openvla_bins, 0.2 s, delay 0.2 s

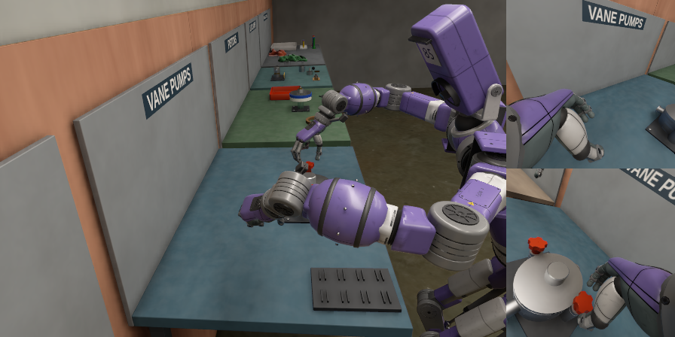R 202 -37 1392, 7 91 41, -97 15 -18, 52, tips 15 13 124, 24 80 125, 6 80 126, -10 40 66. L 34 124 936, 28 51 81, 92 11 -38, 53, tips 15 -13 124, 24 -81 126, 6 -81 125, -10 -40 66. Base. Camera 698, -6 -91 -42

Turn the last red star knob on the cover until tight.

128 129 128 131 175 149 138 128 128 128 128 128 128 128 128 128 128 128 128 128 128 128 128 128 128 140 128 128 128 128 128 128 128 128 128 128 128 128 128 128 128
